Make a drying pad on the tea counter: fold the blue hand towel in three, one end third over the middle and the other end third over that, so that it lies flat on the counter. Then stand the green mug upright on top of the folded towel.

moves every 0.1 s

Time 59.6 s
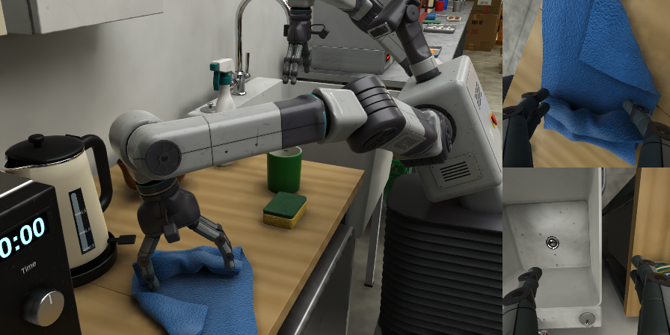C524 R533580595500600500460500409126t500425646i512574647m488574647e596546664 L476619413524597504405525481108t500563645i512438647m488438647e551563445

L495498514
L496496514
L497493512500500501500
L500486506500500503500
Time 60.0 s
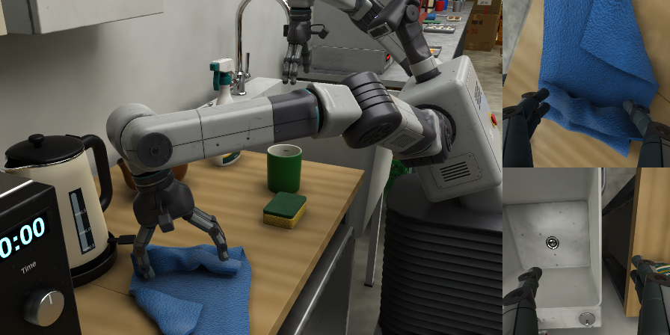C524 R533580595500600500460500409126t500425646i512574647m488574647e596546664 L474618417524597504405524481108t500563645i512438647m488438647e550562447

L503477501499500505500
L507476505498500508500
L510481513498500512500
L510488517498500512500
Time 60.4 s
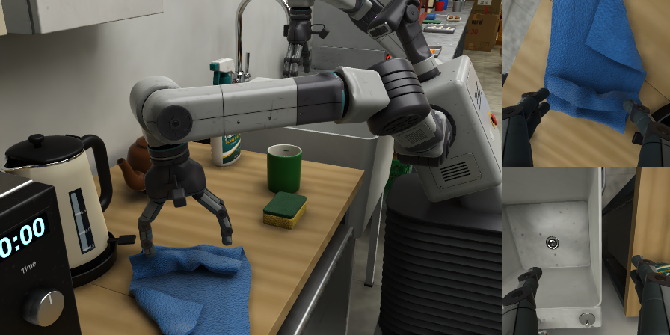C524 R533580595500600500460500409126t500425646i512574647m488574647e596546664 L476609421510600502402510481108t500563645i512438647m488438647e560556444

L509493517498500511500
L506498512499500507500
hold
hold
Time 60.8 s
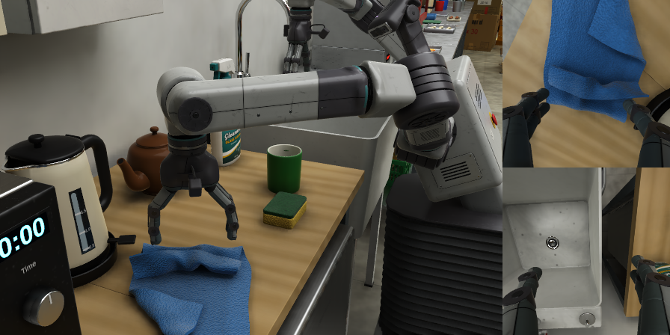C524 R533580595500600500459500409126t500425646i512574647m488574647e596546664 L477609425501600500402501481108t500563645i512438647m488438647e570553441

hold
hold
L502498502500501500500
L502504506500505500500
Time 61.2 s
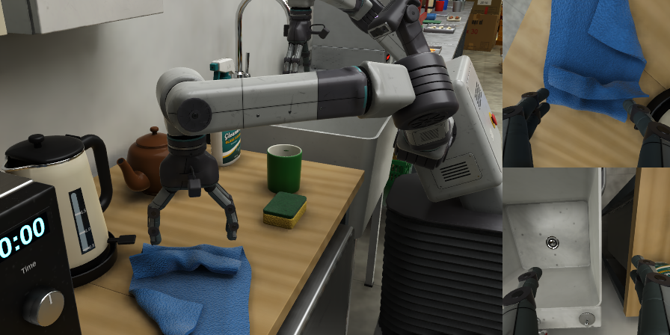C524 R533580595500600500460500409126t500425646i512574647m488574647e596546664 L477609425502600500402502482108t500563645i512438647m488438647e570553441

L501511512500509500500
L501515515500511501500
L502516516500511501500
L502516512500508501500
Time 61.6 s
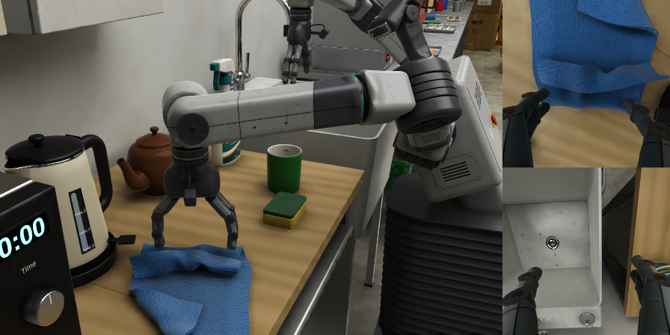C524 R533580595500600500460500409126t500425646i512574647m488574647e596546664 L477617431501600500400501498108t500563645i512438647m488438647e571554440

L502514506500504500500
L502511502500502500500
L502509502t500503500i500497500m500498500
L503504504
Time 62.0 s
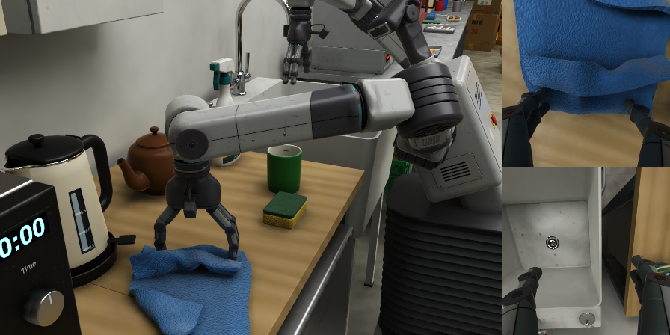C524 R533580595500600500460500409126t500425646i512574647m488574647e596546664 L477622432501600500400501501111t500565645i512437647m488437647e572556438

L504500506500499500500t500503500i500496500m500497500
L505499510500498500500t500504500i500495499m500495499
L506499515500497500500
L506499518t500506500i500493499m500494499
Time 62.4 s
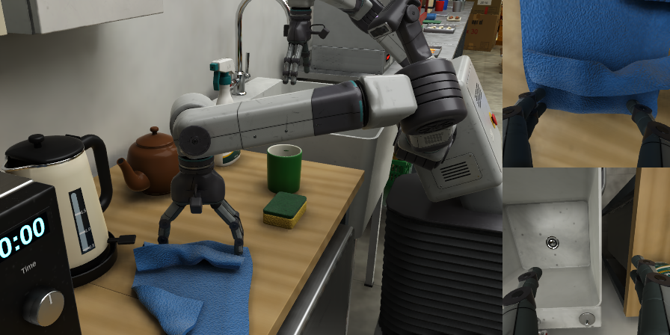C524 R533580595500600500460500409126t500425646i512574647m488574647e596546664 L479622437501600500400501498120t500569645i512433646m488432646e573554439

L505499519500498500500m500496500
L504498517i500495500m500499501
L504498515501499500500m500501501
L503499512501499500500
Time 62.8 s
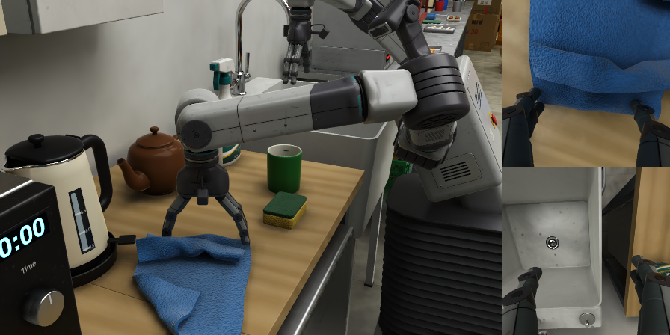C524 R533580595500600500460500409126t500425646i512574647m488574647e596546664 L480622444501600500400501495126t500574645i512427646m488430647e574553440

L502497508t500498500
L501489504t500493502i500505502m500504501
L501480502t500486504i500511504m500509503
L501474501500496500500t500474505i500520505m500519504
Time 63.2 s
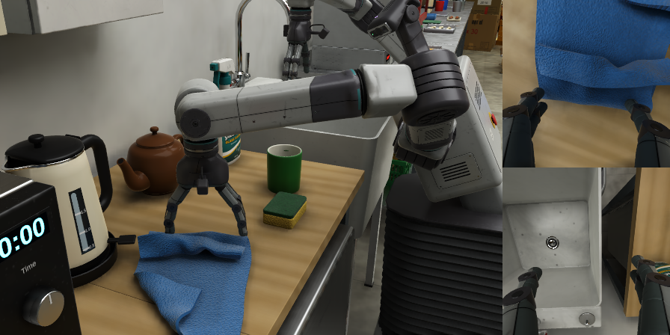C524 R533580595500600500460500409126t500425646i512574647m488574647e596546664 L480617446501600500400501494112t500564648i512434649m488436649e574551441

L502474500500491500500t500464502i500529504m500528503
L501483500500486500500t500510497i500493497m500493497
L501493501500483500500t500517495i500489495m500489496
L500498501499481500500t500517495i500488495m500490496
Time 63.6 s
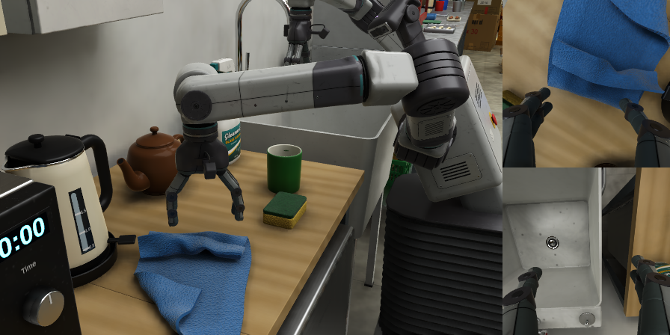C524 R533580595500600500460500409126t500425646i512574647m488574647e596546664 L480611446501600500404501473106t500561647i512438648m488439648e575548443

L500498501500480500500t500500497m500498498
L501498501500480500500t500492499i500502499m500502499
L501498500500481500500t500490500i500504500m500504500
L501498501500481501500t500495500i500505500m500504500
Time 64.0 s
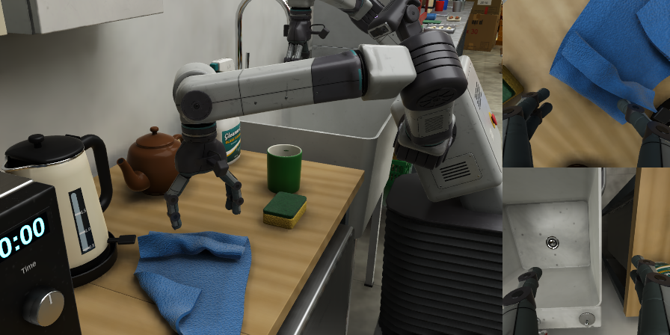C524 R533580595500600500460500409126t500425646i512574647m488574647e596546664 L479611446501600501414501448098t500555645i512439647m488441647e574545445

L501498501499481501500t500501500i500505500m500504500
L501497501500481500500t500502500i500505500m500504500
L500497501500481500500t500501500i500505500m500504500
L500498501500481500500t500498500i500505500m500504500
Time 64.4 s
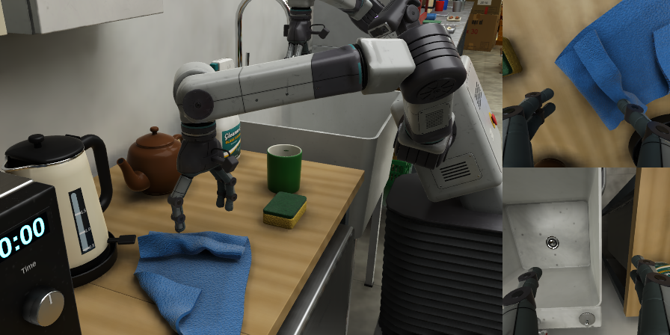C524 R533580595500600500460500409126t500425646i512574647m488574647e596546664 L479611446500600500436500423092t500555646i512446647m488447647e574543448

L501498501500480500500t500497500i500505500m500504500e494502500
L501498501500481500500t500497500i500505500m500504500
L501498501500481500500t500497500i500505500m500505500
L501498501499481500500i500505500m500505500e494500503
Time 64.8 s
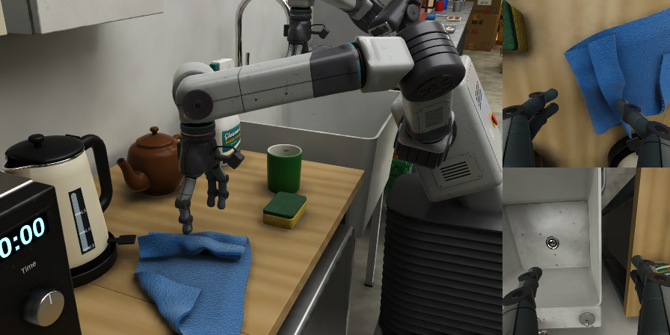C524 R533580595500600500460500409126t500425646i512574647m488574647e596546664 L478611446501600500461500408083t500551646i512452647m488452647e573542448

L501497501500480500500t500497500i500505500m500505500e495506497
L501497501500481500500t500497500i500505500m500505500
L501498500500481500500t500496500i500505500m500505500
L501498501500481500500t500496500i500505500m500505500
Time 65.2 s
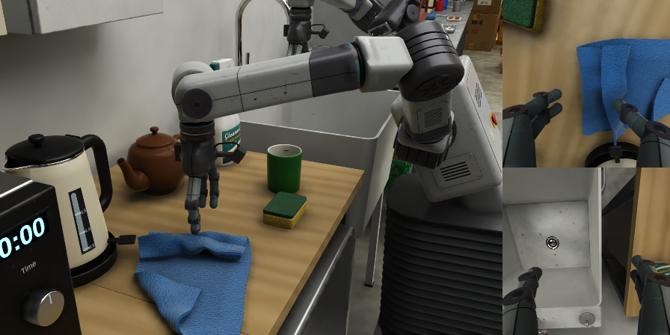C524 R533580595500600500460500409126t500425646i512574647m488574647e596546664 L478611446501600500485500401075t500548646i512457647m488457647e573542448

L501497501500482501500t500496500i500505500m500505500e494502500
L501498501499489501500t500497500i500505500m500505500
Lt500497500i500505500m500505500
L501498501t500495500i500505500m500505500
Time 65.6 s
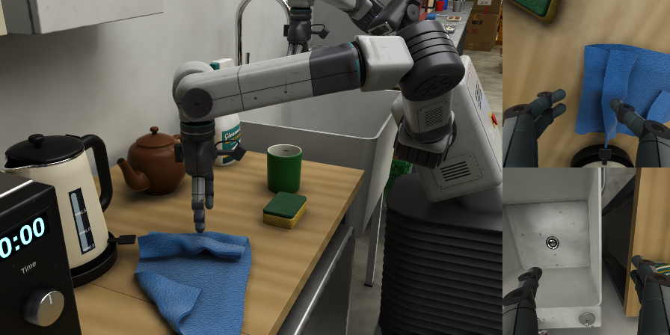C524 R533580595500600500460500409126t500425646i512574647m488574647e596546664 L478611447500600500503500400064t500544646i512463647m488463647e573542449

Lt500495500i500505500m500505500
Lt500495500i500505500m500505500
Lt500495500i500505500m500505500
Lt500495500i500505500m500505500
